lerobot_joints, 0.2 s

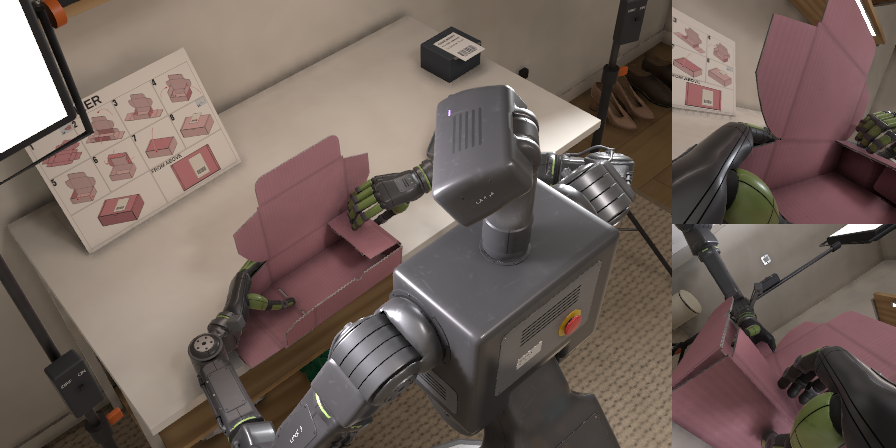R joints 29 51 -45 103 121 -36 -89, 459 -97 872, 40 53 -75, 0 81 58, 46, tips 15 18 124, 21 80 126, 4 77 125, -12 76 122, -28 78 109. L joints 15 29 -19 79 122 -53 -37, 484 113 833, -9 -93 -36, -87 25 -42, 80, tips 16 0 124, 21 -94 125, 4 -94 126, -12 -95 122, -27 -95 107. Torso joints 391. Base. Camera -431 566 2017, 58 -38 -72, -62 -78 -9
{"right_j1.pos": 29.5, "right_j2.pos": 51.0, "right_j3.pos": -45.3, "right_j4.pos": 103.4, "right_j5.pos": 120.7, "right_j6.pos": -35.6, "right_j7.pos": -89.0, "right_grip.pos": 47, "right_thumb_x.pos": 14.8, "right_thumb_y.pos": 17.5, "right_thumb_z.pos": 124.4, "right_index_x.pos": 20.8, "right_index_y.pos": 79.6, "right_index_z.pos": 125.9, "right_middle_x.pos": 4.2, "right_middle_y.pos": 76.5, "right_middle_z.pos": 124.9, "right_ring_x.pos": -12.3, "right_ring_y.pos": 75.8, "right_ring_z.pos": 121.9, "right_little_x.pos": -27.5, "right_little_y.pos": 78.0, "right_little_z.pos": 109.0, "left_j1.pos": 15.0, "left_j2.pos": 29.0, "left_j3.pos": -18.7, "left_j4.pos": 79.1, "left_j5.pos": 122.1, "left_j6.pos": -52.5, "left_j7.pos": -36.7, "left_grip.pos": 83, "left_thumb_x.pos": 15.9, "left_thumb_y.pos": 0.5, "left_thumb_z.pos": 124.2, "left_index_x.pos": 21.0, "left_index_y.pos": -94.2, "left_index_z.pos": 125.1, "left_middle_x.pos": 4.3, "left_middle_y.pos": -93.9, "left_middle_z.pos": 125.6, "left_ring_x.pos": -12.4, "left_ring_y.pos": -94.8, "left_ring_z.pos": 121.6, "left_little_x.pos": -27.3, "left_little_y.pos": -94.6, "left_little_z.pos": 107.2, "t1.pos": 390.7, "forward.pos": 0.0, "left.pos": 0.0, "turn_left.pos": 0.0}

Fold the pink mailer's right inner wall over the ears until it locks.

{"right_j1.pos": 33.2, "right_j2.pos": 53.7, "right_j3.pos": -51.8, "right_j4.pos": 108.4, "right_j5.pos": 107.7, "right_j6.pos": -27.4, "right_j7.pos": -80.8, "right_grip.pos": 27, "right_thumb_x.pos": 15.9, "right_thumb_y.pos": 25.6, "right_thumb_z.pos": 123.4, "right_index_x.pos": 20.8, "right_index_y.pos": 74.5, "right_index_z.pos": 124.9, "right_middle_x.pos": 4.3, "right_middle_y.pos": 75.5, "right_middle_z.pos": 124.9, "right_ring_x.pos": -12.4, "right_ring_y.pos": 71.9, "right_ring_z.pos": 121.9, "right_little_x.pos": -27.5, "right_little_y.pos": 74.2, "right_little_z.pos": 109.0, "left_j1.pos": 14.9, "left_j2.pos": 28.2, "left_j3.pos": -18.3, "left_j4.pos": 77.9, "left_j5.pos": 122.1, "left_j6.pos": -53.1, "left_j7.pos": -39.2, "left_grip.pos": 84, "left_thumb_x.pos": -4.1, "left_thumb_y.pos": 1.5, "left_thumb_z.pos": 121.2, "left_index_x.pos": 21.3, "left_index_y.pos": -92.7, "left_index_z.pos": 125.4, "left_middle_x.pos": 4.4, "left_middle_y.pos": -93.8, "left_middle_z.pos": 125.3, "left_ring_x.pos": -12.3, "left_ring_y.pos": -94.7, "left_ring_z.pos": 121.5, "left_little_x.pos": -27.6, "left_little_y.pos": -95.0, "left_little_z.pos": 106.9, "t1.pos": 390.4, "forward.pos": 0.0, "left.pos": 0.0, "turn_left.pos": 0.0}
